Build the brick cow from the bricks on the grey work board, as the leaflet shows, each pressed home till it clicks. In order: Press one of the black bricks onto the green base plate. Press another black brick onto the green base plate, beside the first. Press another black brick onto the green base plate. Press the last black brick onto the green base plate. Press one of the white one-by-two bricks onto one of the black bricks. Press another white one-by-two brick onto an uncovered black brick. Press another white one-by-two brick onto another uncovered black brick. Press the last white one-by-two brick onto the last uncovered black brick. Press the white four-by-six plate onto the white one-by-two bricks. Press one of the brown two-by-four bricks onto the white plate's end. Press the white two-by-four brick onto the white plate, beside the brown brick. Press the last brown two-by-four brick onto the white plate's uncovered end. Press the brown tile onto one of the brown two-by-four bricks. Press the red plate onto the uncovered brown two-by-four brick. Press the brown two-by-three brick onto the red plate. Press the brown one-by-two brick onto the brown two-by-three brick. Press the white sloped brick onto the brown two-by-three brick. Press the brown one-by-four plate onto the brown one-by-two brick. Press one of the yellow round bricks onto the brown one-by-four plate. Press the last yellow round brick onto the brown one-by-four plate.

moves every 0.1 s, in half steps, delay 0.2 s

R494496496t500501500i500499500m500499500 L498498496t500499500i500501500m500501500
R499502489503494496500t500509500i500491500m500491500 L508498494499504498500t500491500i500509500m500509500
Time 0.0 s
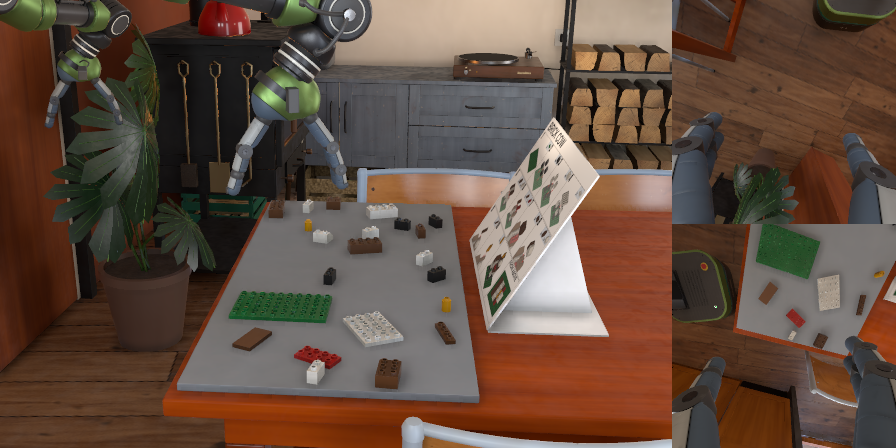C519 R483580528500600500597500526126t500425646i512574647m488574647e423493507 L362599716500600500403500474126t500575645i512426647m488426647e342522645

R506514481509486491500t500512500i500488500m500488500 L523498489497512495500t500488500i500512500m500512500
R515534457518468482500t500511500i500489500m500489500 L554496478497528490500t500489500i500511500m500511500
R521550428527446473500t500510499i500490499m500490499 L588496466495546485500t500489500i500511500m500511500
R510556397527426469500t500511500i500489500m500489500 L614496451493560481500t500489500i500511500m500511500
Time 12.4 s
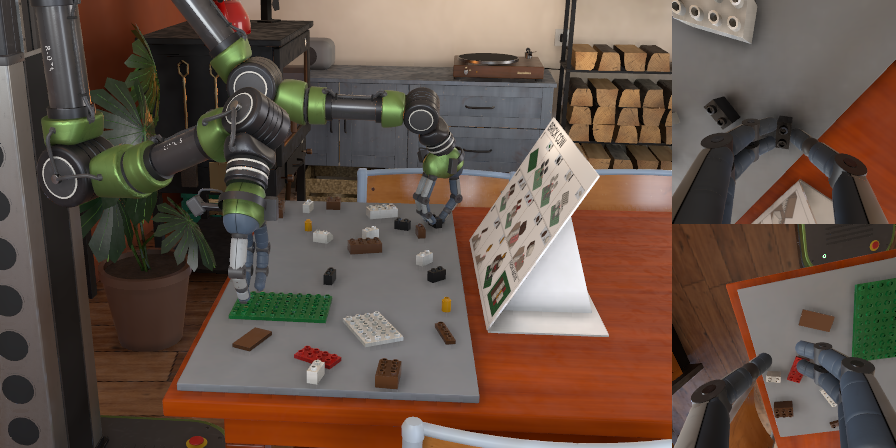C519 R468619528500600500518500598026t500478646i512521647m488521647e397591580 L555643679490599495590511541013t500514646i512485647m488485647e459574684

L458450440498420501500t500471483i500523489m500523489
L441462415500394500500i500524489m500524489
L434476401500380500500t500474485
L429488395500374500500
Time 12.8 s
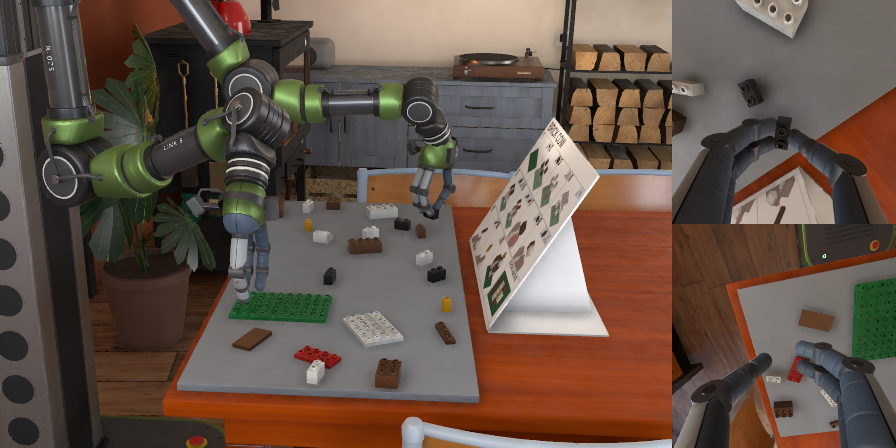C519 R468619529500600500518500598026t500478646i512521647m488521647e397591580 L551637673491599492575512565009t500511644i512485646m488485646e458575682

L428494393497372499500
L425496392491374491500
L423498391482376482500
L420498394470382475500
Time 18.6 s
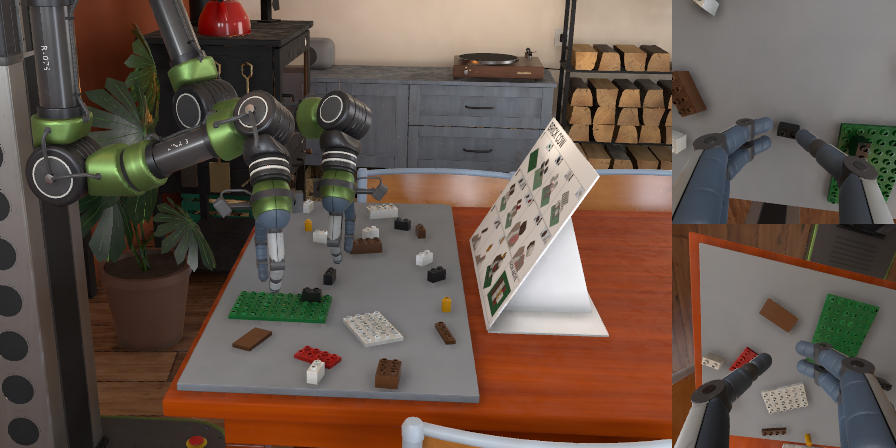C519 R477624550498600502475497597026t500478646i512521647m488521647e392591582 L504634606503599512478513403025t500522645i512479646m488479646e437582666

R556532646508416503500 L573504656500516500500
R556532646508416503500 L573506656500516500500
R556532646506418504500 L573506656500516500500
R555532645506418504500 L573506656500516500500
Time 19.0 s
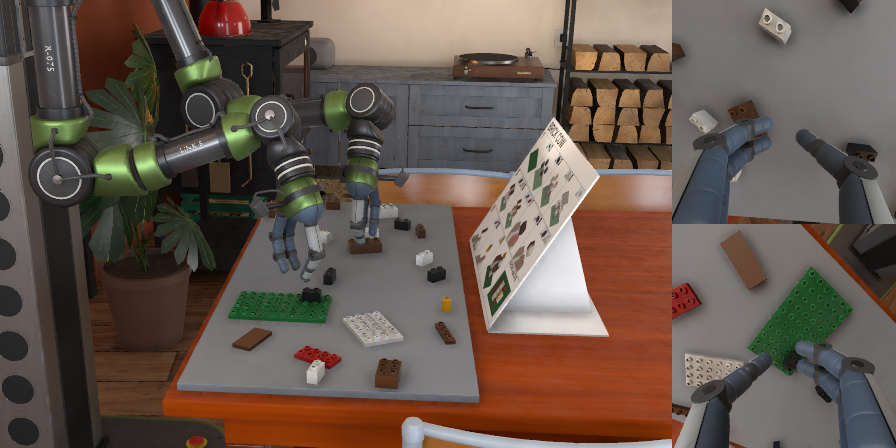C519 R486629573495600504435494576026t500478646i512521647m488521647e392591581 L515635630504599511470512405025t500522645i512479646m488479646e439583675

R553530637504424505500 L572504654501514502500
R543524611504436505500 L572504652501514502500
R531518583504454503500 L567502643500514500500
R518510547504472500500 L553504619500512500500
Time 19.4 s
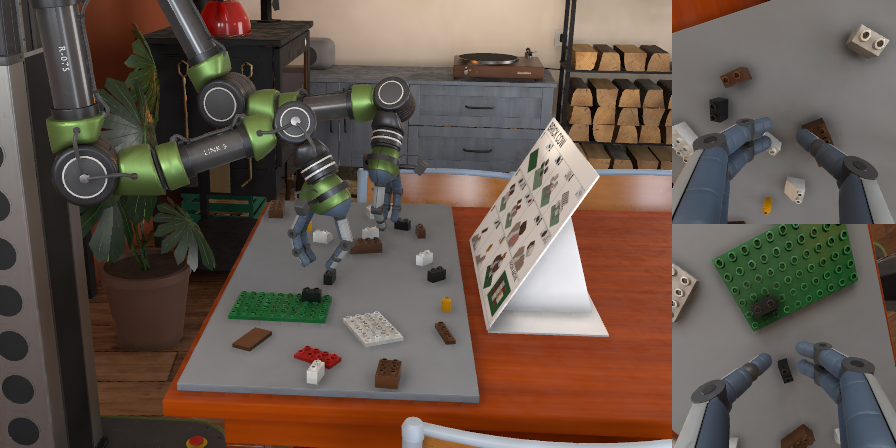C519 R494635595490599503409490541026t500478646i512521647m488521647e399591582 L527636654505599510462511408025t500522645i512479646m488479646e446582682

R507504523 L537502586
L519500549
L509498522502502499500
hold
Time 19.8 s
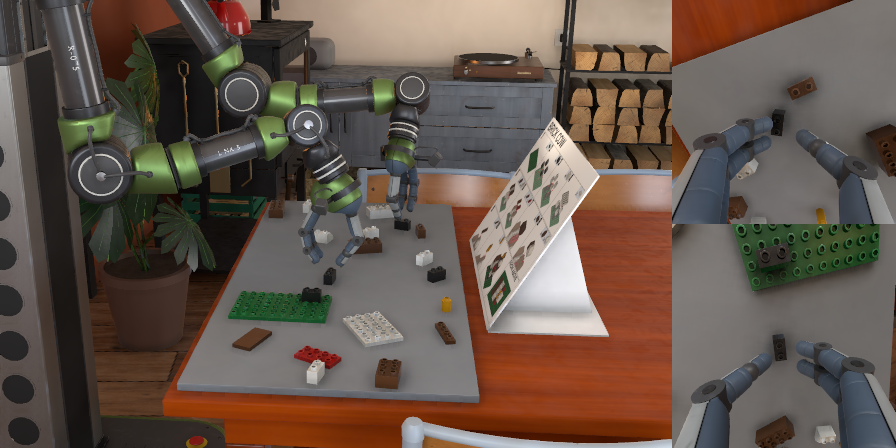C519 R497637603489599503404488526026t500478646i512521647m488521647e404590583 L536637673505599510456511411025t500522645i512479646m488479646e454578688

hold
hold
hold
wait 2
L499498498
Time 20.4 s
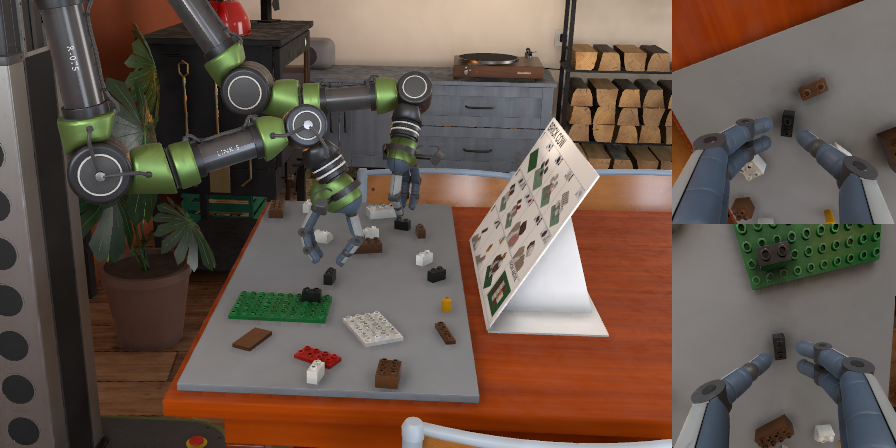C519 R497637603489599503404489526026t500478646i512521647m488521647e404590583 L537637674505599510456511411025t500522645i512479646m488479646e455577689

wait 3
R502512499
R502526499500502500500
R502534499
R500534500
R499526498
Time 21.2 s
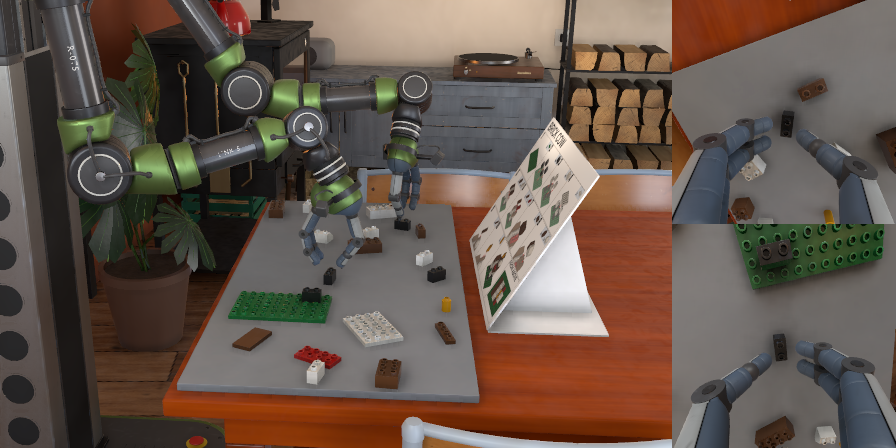C519 R498638603489599503404488526026t500478646i512521647m488521647e404590583 L537637674505599510456511411025t500522645i512479646m488479646e455577688

R497518499
hold
hold
hold
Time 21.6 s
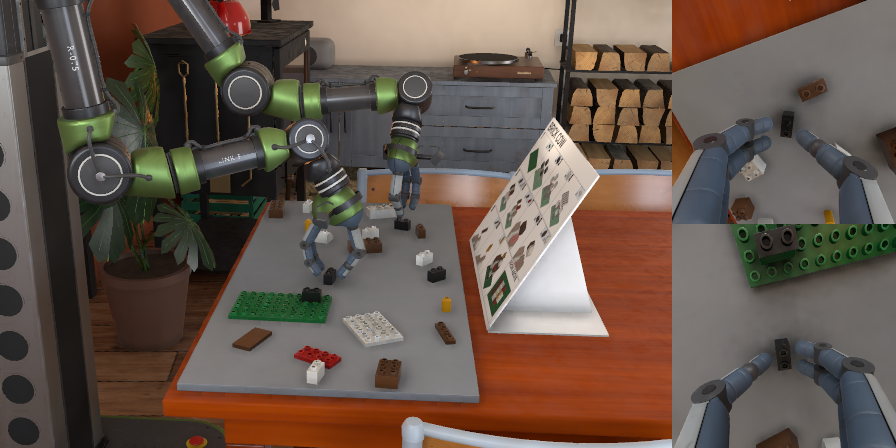C519 R498643603489599503404488526026t500478646i512521647m488521647e404590583 L537637674505599510456511411025t500522645i512479646m488479646e455577688

hold
R500500500t500506500i500495500m500495500
R500502500
Rt500506500i500495500m500495500
Rt500506500i500495500m500495500
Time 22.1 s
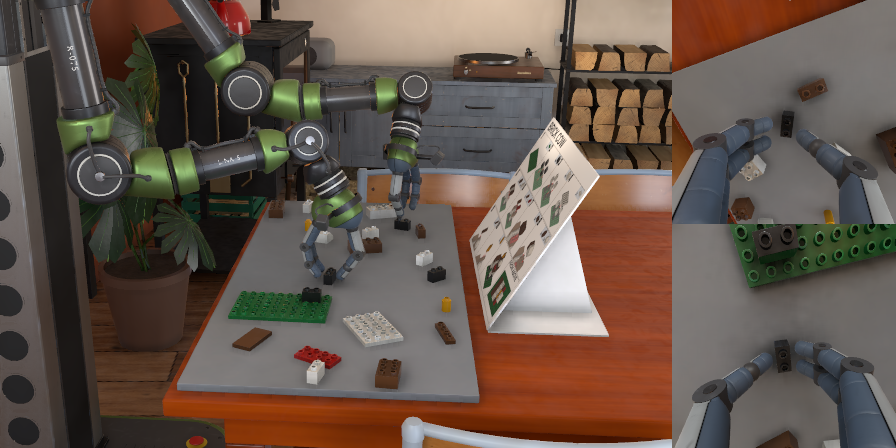C519 R498643603489599503404488526021t500481646i512519647m488519647e404590583 L537637674505599510456511411025t500522645i512479646m488479646e455577688

Rt500506500i500495500m500495500
R497496499t500501500i500495500m500495500
R496482497500504500500t500512495i500492497m500492497
R495466489500512500500t500523487i500483492m500483492
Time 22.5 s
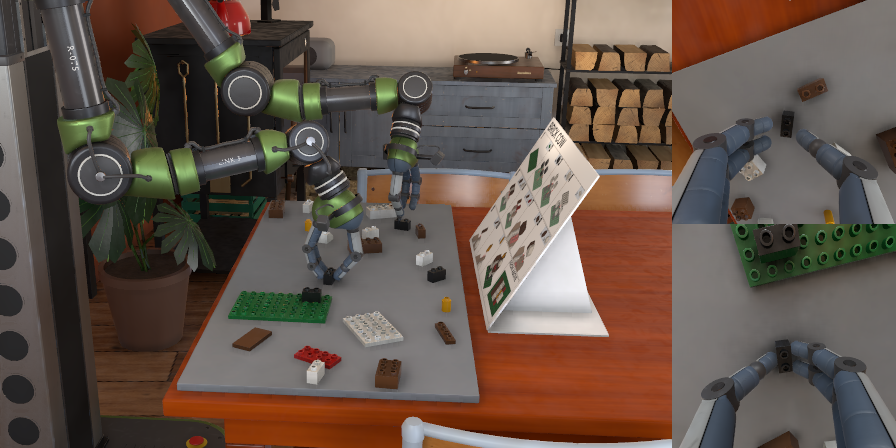C519 R498644603489599503404488526012t500485647i512515647m488515647e404590583 L537637674505599510456511411025t500522645i512479646m488479646e455577688

R489454463500542500500t500532480i500477488m500477488
R481452434500574500500
R473458408498602501500t500529483i500476488m500476488
R471466394498616501500t500528484i500475488m500475488
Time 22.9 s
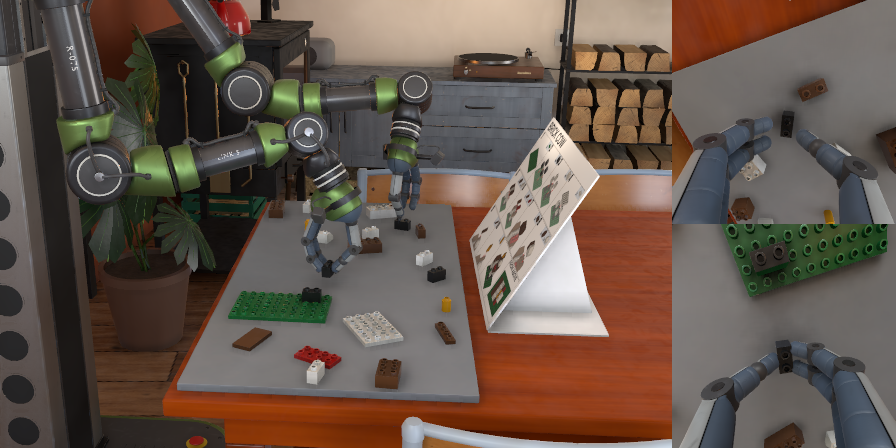C519 R497639601489599505408488537009t500488644i512514647m488514647e404590583 L537637674505599510456511411025t500522645i512479646m488479646e455577688

R469478386498622501500
R467488382498624501500
R466502385498622501500
R469512395498614501500
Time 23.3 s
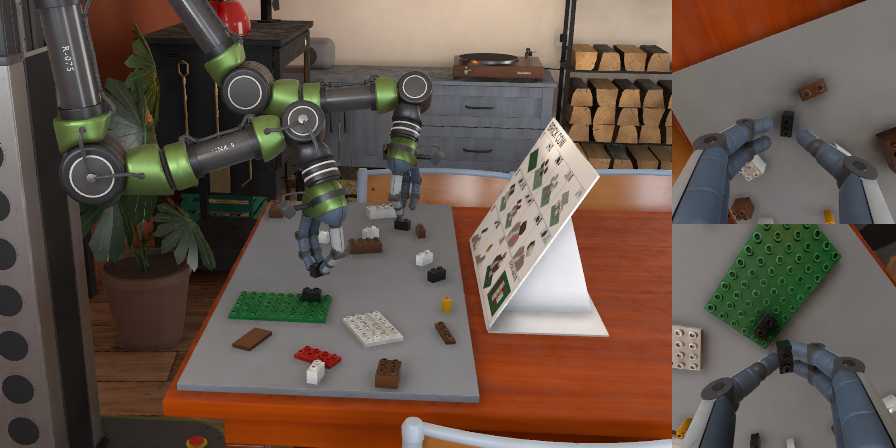C519 R493634585494599510446488583009t500488644i512514647m488514647e403591582 L537637674505599510456511411025t500522645i512479646m488479646e455577688

R476526418498590501500
R483532446496562502500
R491526473496534502500
R495516489498516501500
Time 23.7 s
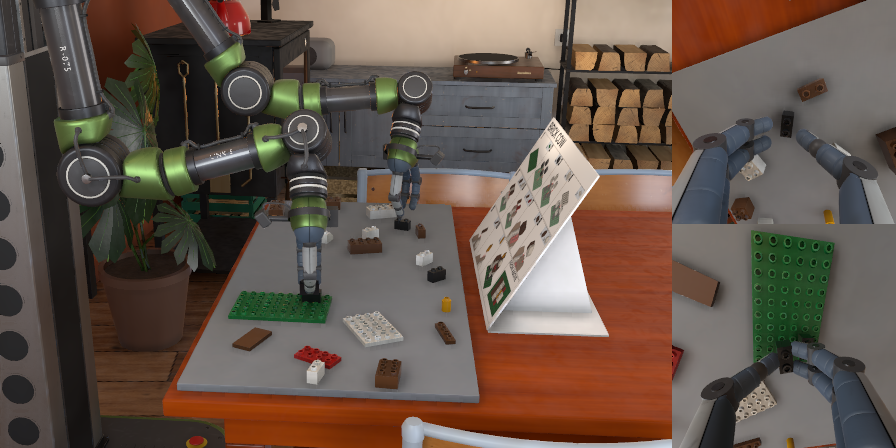C519 R489636569500599512501488599009t500488644i512514647m488514647e403591581 L537637674505599510456511411025t500522645i512479646m488479646e455577688

hold
hold
hold
hold
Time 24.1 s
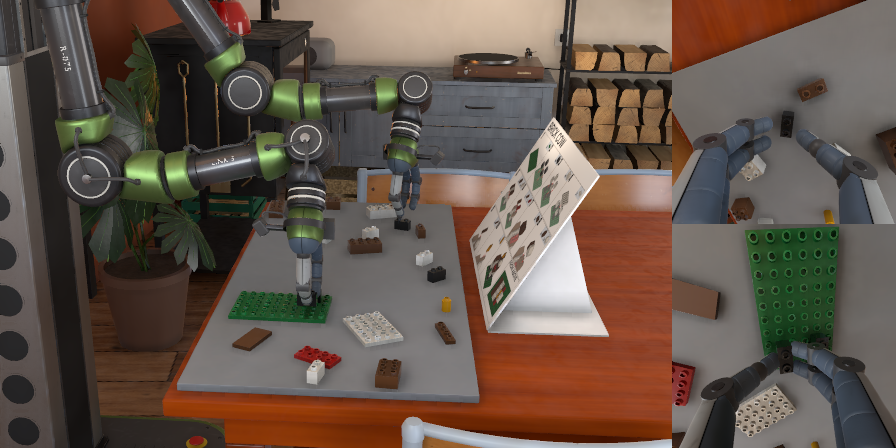C519 R488639567501599511512489599009t500488644i512514647m488514647e404590581 L537637674505599510456511411025t500522645i512479646m488479646e455577688

R499504498502502499500
R500508496506502499500
R500512496
R501512497
R499512498502502499500
R497512499t500527485i500475487m500475487
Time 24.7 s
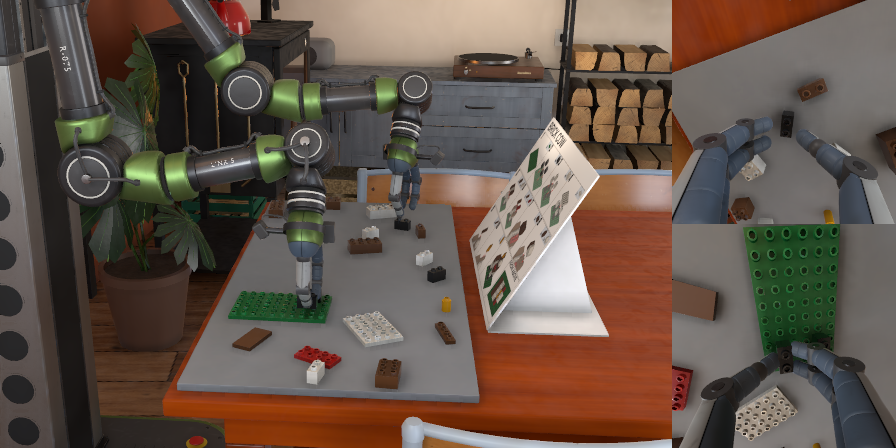C519 R489640566502599513512486598009t500488644i512514647m488514647e404590581 L537637674505599510456511411025t500522645i512479646m488479646e455577688

R496516500
R493518499502500499500
R493520499
R493520499
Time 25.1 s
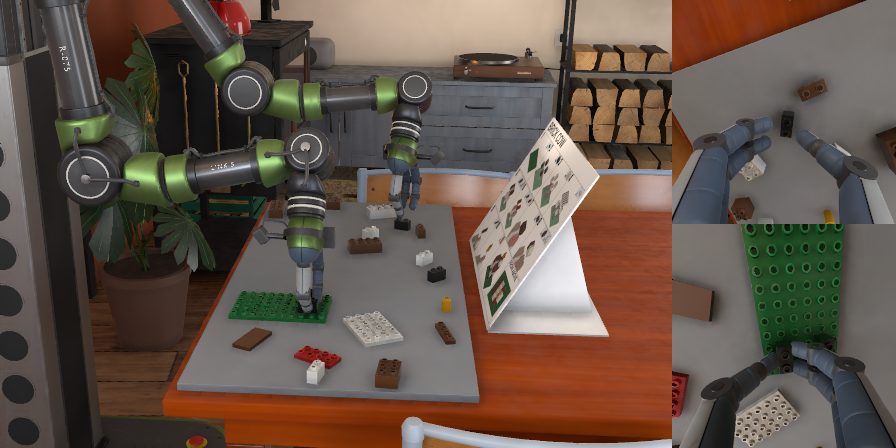C519 R489642566502599514513486598009t500488644i512514646m488514646e404590581 L537637674505599510456511411025t500522645i512479646m488479646e455577688

R493520499503500501500
Rt500528484i500476489m500476489
hold
hold
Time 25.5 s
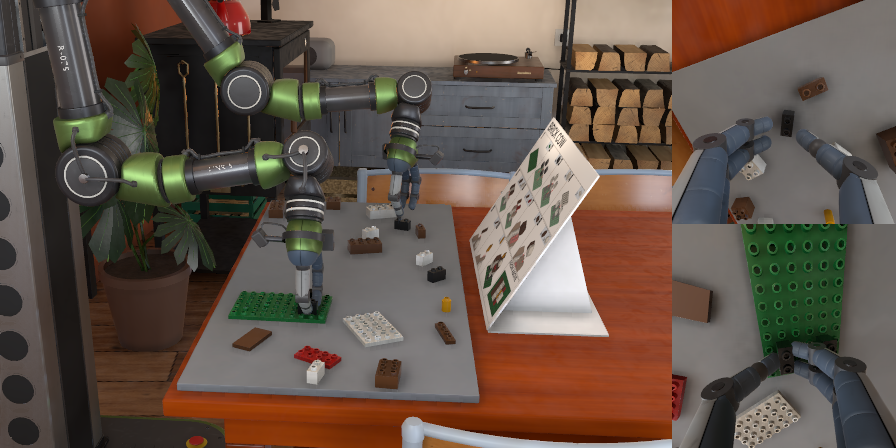C519 R489643566503599515513485598008t500489644i512515646m488515646e403590580 L537637674505599510456511411025t500522645i512479646m488479646e456577688

R496508500t500521489i500481492m500481492 L499512498
R498500501500500500500t500507497i500493498m500493498 L496526497
Rt500499500i500501500m500501500 L496536497
R498500501t500498500i500502500m500502500 L495534498
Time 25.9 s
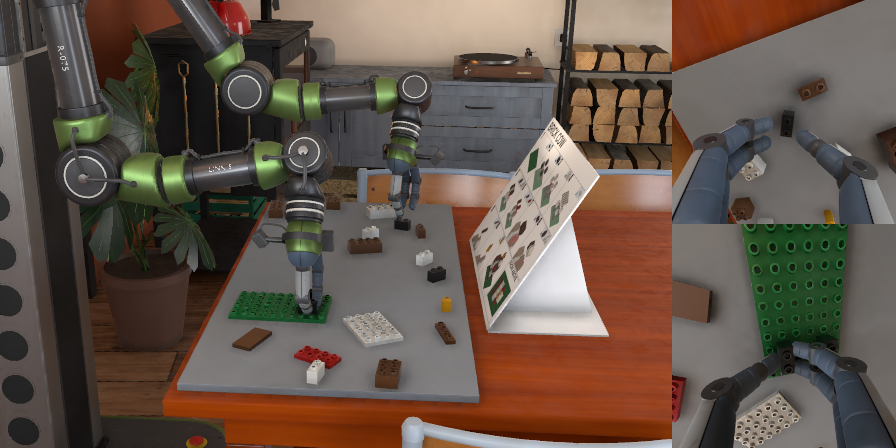C519 R489643566503599516513484598009t500490643i512515646m488515646e403590580 L537637674505599510456511411025t500522645i512479646m488479646e456577688

Rt500497500i500502500m500503500 L496524500
Rt500496501i500502500 L497516499
Rt500496501i500502500m500502500
Rm500501500
